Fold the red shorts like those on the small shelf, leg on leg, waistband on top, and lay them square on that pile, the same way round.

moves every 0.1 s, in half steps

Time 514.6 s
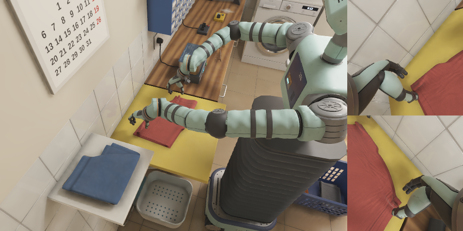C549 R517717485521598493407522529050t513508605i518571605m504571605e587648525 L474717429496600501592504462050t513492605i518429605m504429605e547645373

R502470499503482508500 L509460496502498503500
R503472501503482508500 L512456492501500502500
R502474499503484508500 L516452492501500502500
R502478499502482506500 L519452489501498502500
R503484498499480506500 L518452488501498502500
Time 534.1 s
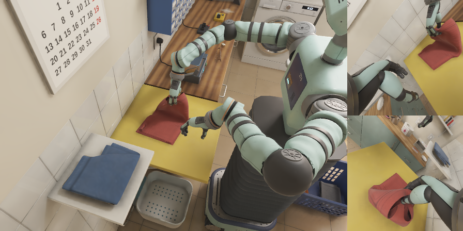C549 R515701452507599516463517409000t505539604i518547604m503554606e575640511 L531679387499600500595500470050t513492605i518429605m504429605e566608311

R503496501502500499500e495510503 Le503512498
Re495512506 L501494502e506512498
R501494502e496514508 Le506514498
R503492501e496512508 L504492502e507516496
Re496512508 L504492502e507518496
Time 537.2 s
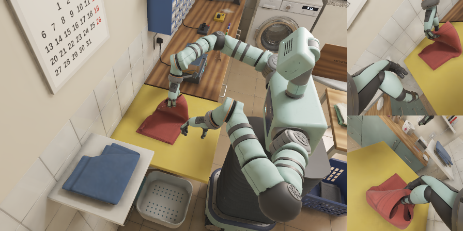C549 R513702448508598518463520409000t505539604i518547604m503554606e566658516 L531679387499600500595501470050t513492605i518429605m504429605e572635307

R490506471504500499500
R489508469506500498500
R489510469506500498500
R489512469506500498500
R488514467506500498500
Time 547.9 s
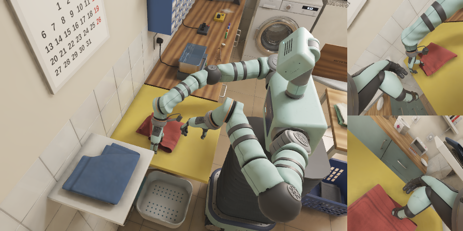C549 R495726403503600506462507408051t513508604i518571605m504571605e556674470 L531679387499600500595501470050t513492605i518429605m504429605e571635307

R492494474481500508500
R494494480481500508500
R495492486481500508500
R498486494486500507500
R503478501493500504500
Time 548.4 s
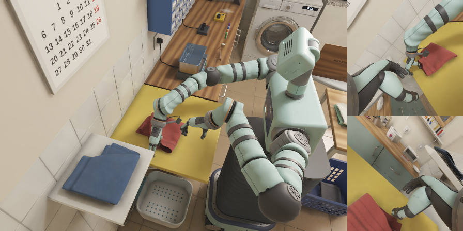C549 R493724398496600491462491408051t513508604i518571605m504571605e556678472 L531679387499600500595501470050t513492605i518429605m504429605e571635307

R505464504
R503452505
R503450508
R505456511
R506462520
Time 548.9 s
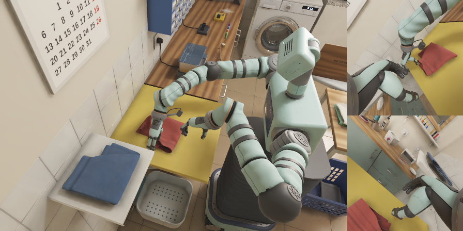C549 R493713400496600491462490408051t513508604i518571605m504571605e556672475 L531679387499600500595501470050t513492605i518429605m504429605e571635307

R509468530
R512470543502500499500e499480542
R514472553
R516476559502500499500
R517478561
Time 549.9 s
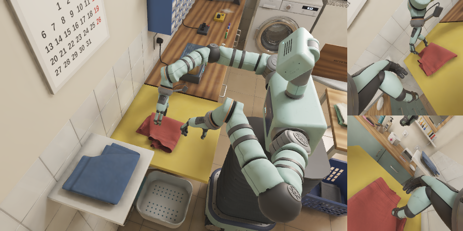C549 R500705428497600494462493408051t513508604i518571605m504571605e559667503 L531679387499600500595501470050t513492605i518429605m504429605e572635307

R514498549e516498538
R513498547
R511500545
R513502544
R512502543
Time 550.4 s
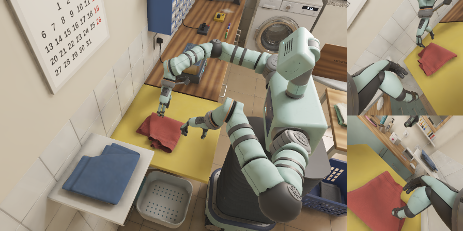C549 R502705441497600494462493408051t513508604i518571605m504571605e564667514 L531679387499600500595501470050t513492605i518429605m504429605e572635307

R510504539
R509502535
R510504532
R509504528
R507500517
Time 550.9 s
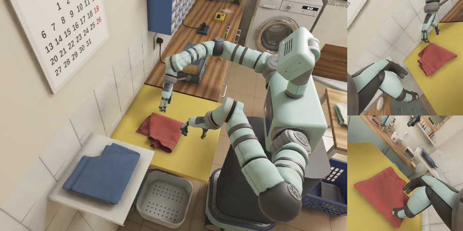C549 R504707449497600494462493408051t513508604i518571605m504571605e568669521 L531679387499600500595501470050t513492605i518429605m504429605e572635307

hold
hold
hold
hold
hold
R502498499
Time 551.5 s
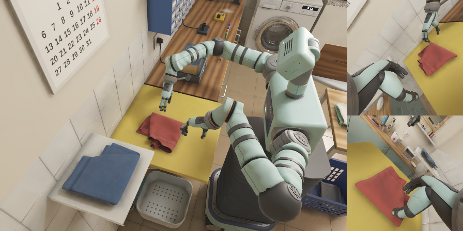C549 R504707450497600494462493408051t513508604i518571605m504571605e568669521 L531679387499600500595501470050t513492605i518429605m504429605e572635307

hold
hold
hold
R501498502t500503500i500498500 L500502510500496500500
R498500501t500508500i500495500m500498500 L496506519501492502500
R497504502t500503500i500498500m500499500 L495510525501490502500
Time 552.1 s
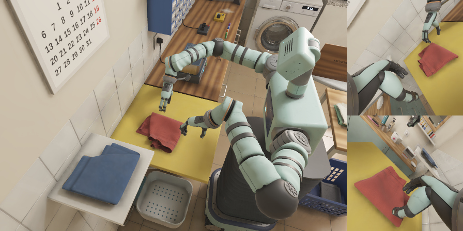C549 R504707449497600494462493408047t513510604i518569605m504571605e568670520 L530680389499600500596501472050t513492605i518429605m504429605e569634309

R497504502t500499500m500498500 L495512528501488502500
R497504502 L494514531499486503500
R495504503i500501500 L494516533499486503500
R495506503498498501500 L493520536501486502500
R495506503 L491520537501484502500
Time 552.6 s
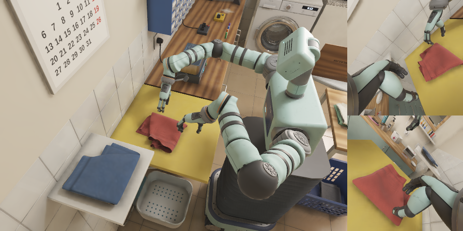C549 R502709450497600494462493408046t513510604i518569605m504569605e567671520 L528685397498600500599502484050t513492605i518429605m504429605e559631320

R492506503 L493522539499482503500
R492506503 L494524541501482504500
R495508503 L495526542501482504500
R495508503498500501500 L495526542501482504500
R492508503 L498528543502482503500
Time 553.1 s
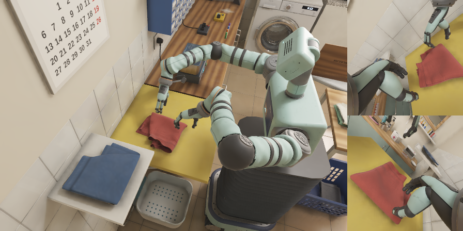C549 R499713451497600492463492407047t513510604i518569605m504569605e567674518 L525693409495600499600505503050t513492605i518429605m504429605e549629338

R492508503 L499530544501482502500
R492506503 L500530543499482503500
R492506503 L502530542501482504500
R494508502498500501500 L503530539501482504500
R494508502 L503530539501482502500
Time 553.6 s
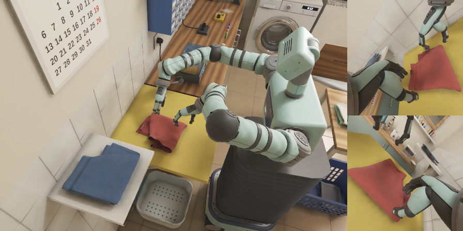C549 R496716452497600492463491407047t513510604i518569605m504569605e566676516 L524703421492600498598508520050t513492605i518429605m504429605e544629359

R492508503 L503530539501484502500
R494506502 L501532538499484503500
R494506502500498500500 L503530537499484503500
R494506502 L504530534501486502500
R494506502498500501500 L502528532500488500500
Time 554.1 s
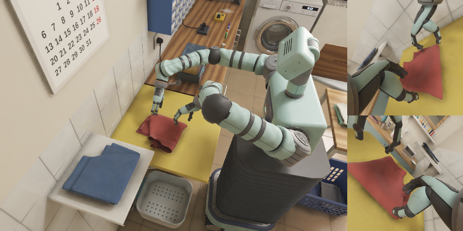C549 R494718453497600491464491407047t513510604i518569605m504569605e565678514 L524711431491600497594509534050t513492605i518429605m504429605e543632378

R494504499 L503526529500488500500
R494504499 L502524525501488502500e507514546
R497504499 L501522523501490502500e515506550
R498502501 L503518519501492502500e519498545
R498500501 L504514517501494502500e517500539
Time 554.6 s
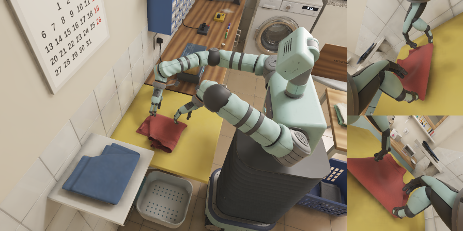C549 R492720453497599490464490407047t513510604i518569605m504569605e564679513 L524719439491599496589510545050t513492605i518429605m504429605e546634391

L503506508500496500500e510500522
Le502502506
hold
hold
L502498499
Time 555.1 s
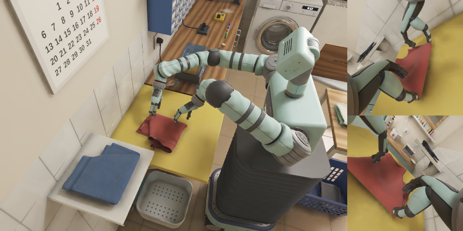C549 R492721453497599490464490407047t513510604i518569605m504569605e564679512 L524721440491599495588510547050t513492605i518429605m504429605e548634394

hold
R502496496
hold
hold
hold
R503502498 L501502497
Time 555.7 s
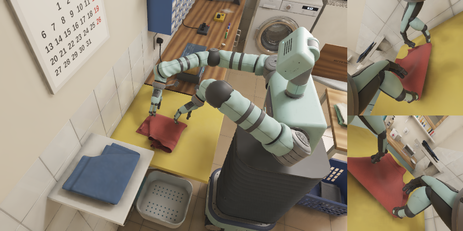C549 R491721453497599490464490407047t513510604i518569605m504569605e564679512 L524721440491600495588510547050t513492605i518429605m504429605e548634395

R503508498 L501508497
R503512498 L503512498
R503514498 L503514498e503506512
R503516498498500501500 L501516497e503506512
R506516498 L501514497e503506512
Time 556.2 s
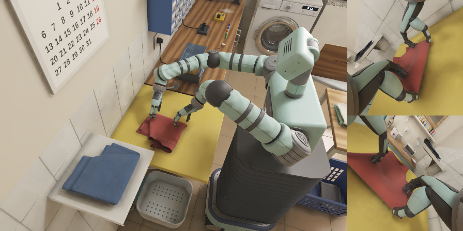C549 R492725453496599490464489407047t513510604i518569605m504569605e565682512 L524725440491600495588510547050t513492605i518429605m504429605e548635397

R505514497 L501514497499502503500
R503514498 L502514499
R503512498 L501512497e502508511
R503510498 L501510497e503504508
hold
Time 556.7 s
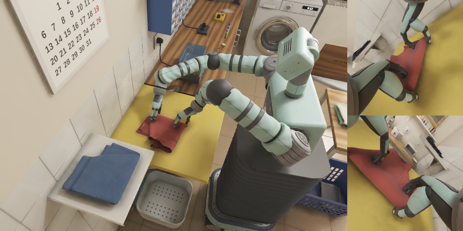C549 R492730453496599489464489407047t513510604i518569605m504569605e565685512 L523729440490599495588511546050t513492605i518429605m504429605e549636400

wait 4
L502498496
hold
hold
hold
R503498498 L502498499
R502502496 L501500497
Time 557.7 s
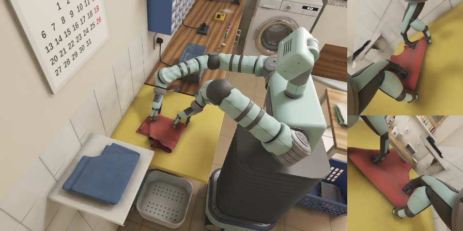C549 R492730453496599489464489407047t513510604i518569605m504569605e565685512 L524729440490599495588511546050t513492605i518429605m504429605e549636400

R501504497 L501502497
R502504499 L502502496
R503504498
R502504496 L502500499
R502504496
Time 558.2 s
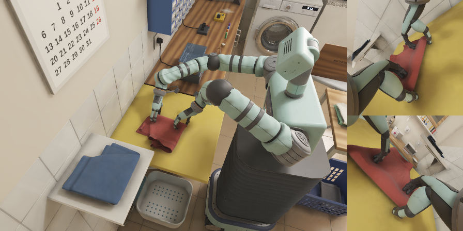C549 R492731452496599489464489407046t513510604i518568605m504569605e565686512 L524730440490599495588511546050t513492605i518429605m504429605e549637400

R502504499 L501500497
Rm500501501 L501502497
Ri500501501
L501500497i500501500m500500501
L501502497
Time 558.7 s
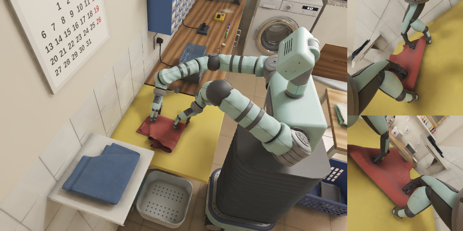C549 R492731453496599489464488407046t513510604i518569606m504569605e565686512 L524731440490599495588511546050t513492605i518429605m504429605e549637400

hold
Rt499499501
Ri500502500 Lt500500499
hold
Ri501502499
Le506498508
R502504496t500503500i500496500m500495500 Lt500494500i500505500m500505500
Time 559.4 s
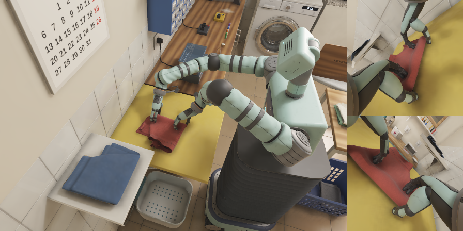C549 R492731453496599489464489408046t513510605i518569605m504569605e565686511 L524731440490599495588512546050t513492604i518429605m504429605e550637401

R501504494i500495500 L498500497
R500504493i500495501m500495500 L497500495i500505500m500505500
R500504493i500495500m500495500 L497500495t500496500i500505500m500505500
R500504493t500504500i500495500m500495500 L497502495t500496500i500505500m500505500
R500502493t500504500i500494500m500495500 L495502496i500505500m500505500
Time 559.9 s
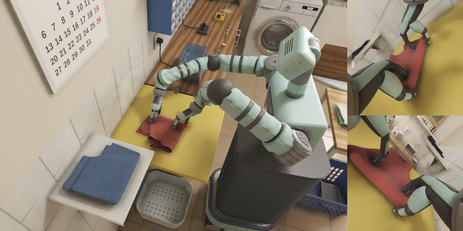C549 R492731451496599489464488407039t513512605i518563605m504563605e565686510 L522731439490599495588512546038t513485604i518435606m504435605e550637401

Rt500505500i500495500m500495500 L495502496t500497500i500506500m500505500
R499504496t500506500i500495500m500495500 L497502495t500496500i500506500m500505500
R501504494t500506500i500494500m500495500 L497502495i500506500m500505500
R501504494t500507500i500494500m500495500 L496502498t500496500i500506500m500505500
R499504496t500507500i500494500m500494500 L496502498t499496500i500507500m500505500
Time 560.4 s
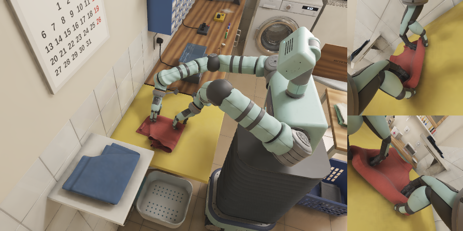C549 R491731450496599489464488408026t513518605i518557606m504557606e564686509 L521731438489599495588512546028t513482604i518441606m504441605e549637400

R499506496t500508499i500493499 L497502495t499496500i500507499m500505500
R501506494t500508499i500493499m500494499 L495504496t500496500i500508499m500505500
R501504494t500504499i500496499m500494499 L496504498t500495500i500508499m500505500
R499504496i500498500m500494500 L496502498t500495500i500505500m500505500
R498506494m500495500 L495504496t500495500i500501500m500505500
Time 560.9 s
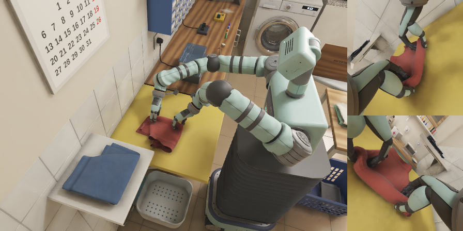C549 R491731449496599489464488408020t513519605i518553606m504551606e564686508 L519730438490599495588512546018t513478605i518447606m504447605e548637399

Rm500499500 L498504497t500494500i500500499m500505500
R501504497t501521494i500490496m500495497 Lt500494500m500505500
Rt503535486i499481492m500490495 Lt500493500m500503500
Rt505542478i499475487m501487493 L499502498t500492499m500500499
Rt504533481i499479489 Lt499491499
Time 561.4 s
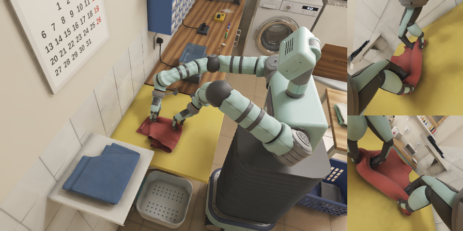C549 R491731448496599489464488407004t514531603i516547604m504547604e563686508 L519730437490599495588511546012t513473606i518447605m504450606e548637398

Lt500489497i500504499m500504499
Rt504532481i499478489m499489495 Lt502476489i499514495m500510496
Rt504533481m499488495 Lt504465479i499523490m501515494
Ri498477488 Lt505464476i499524488m501515493
R502504499t504534480m499487494 Lt505465477
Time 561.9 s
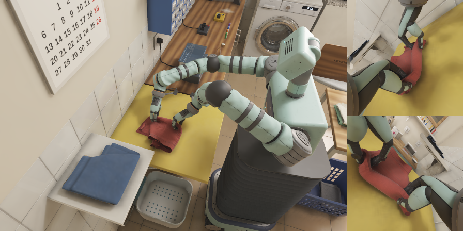C549 R491730448496599489464488407003t514531603i518547604m506547604e563686508 L519731437490599495588511546003t513466604i516449604m504451605e548637398

Ri498476488 L502502499
R502504499i498476487m499487493
Rt504535479m502487493
Ri498476487m503487494 Li500524488
Rt504536479
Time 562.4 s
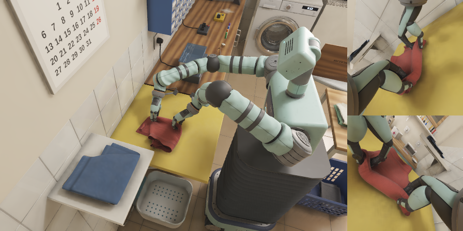C549 R491730448496599489464488407003t515530603i518546605m507546604e563685508 L519731437490599495588511546003t514466604i517449604m506451605e548637398

L502502499
hold
Ri497476486
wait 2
R502502496m497486493 L501498497
R500494493500500500500 L498492494
R497488488498500501500t504537478i497475486 L495484489
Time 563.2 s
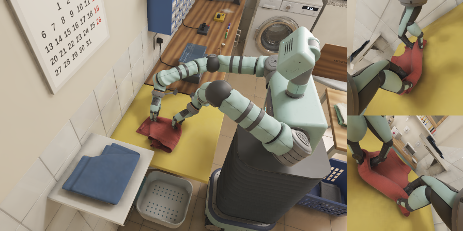C549 R490730448496599489464488408003t515530604i518546605m504545605e563685507 L519730437490599495588511546003t515466604i517450605m506451605e548636398

R497480485 L495478486498500501500t504465477m498515493
R496474483498500501500m500486492 L497476485
R496472483 L496472483498500501500
R497470485498500501500i498474485 L496468483
R497466485497500502500 L497468485496500501500
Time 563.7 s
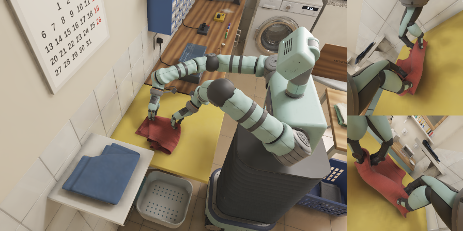C549 R488723444495599487464486408003t515531604i518547605m504545605e562682505 L517723433489599493588513546002t514466604i517449605m500453605e549631394

R497464485 L495466486
R497464485498500501500 L495464486497498502500
R498462487497500502500 L495462486
R500462490 L498462487498500501500
R500460493498502501500 L500460490497502502500
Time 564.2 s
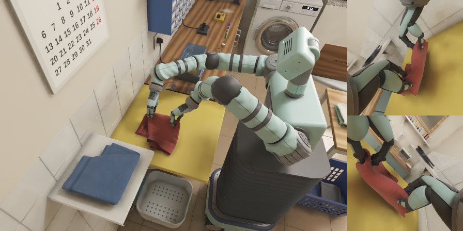C549 R487713441494599485464483408003t514531604i517547605m504545605e560678504 L515713429488599491588515545002t514466604i517449605m500453605e551624389

R500460493498502501500 L499460491
R500460493 L499460491497502499500t504465477
R502458492498500501500 L499460491
R502460492497502502500 L499458491498500501500
R501460494 L502460492497500502500
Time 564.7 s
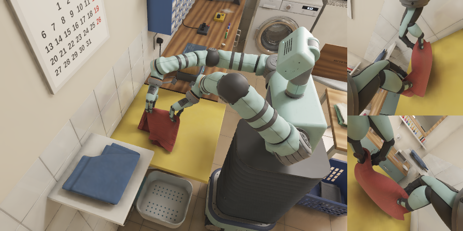C549 R486703439492598483463481409003t514531604i517547605m504545605e560673503 L515702427487599489588516544002t514466604i517449605m500453605e554618385

R502460496498502501500 L501462494
R502462496 L501462494498502501500
R502462496498500501500 L501462494498502501500
R502464496498502501500e498480497 L501466494
R503468498498502501500e495480496 L501468497498500501500
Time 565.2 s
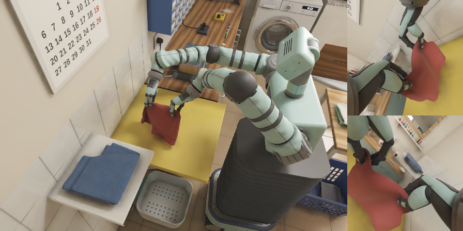C549 R486693438491598482462480410003t514531604i517547605m504545605e559668503 L514693426486598488589518543002t514466604i517449605m500453605e557613381

R502470499 L502470499
R503472498497500499500 L502474499498502501500
R503476498 L503476498
R503484501498502501500 L503482498
hold
